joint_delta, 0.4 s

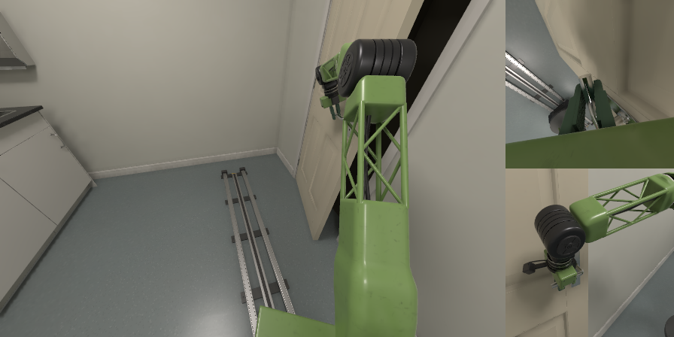R joints -4 41 63 -26 81 -2, 993 -47 990, -4 -44 -90, 19 -89 42, 15. Torso joints 402. Base. Camera 24 213 1336, 77 17 -61, 21 -98 0

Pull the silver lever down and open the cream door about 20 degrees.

R480488516505474545485 B500500500
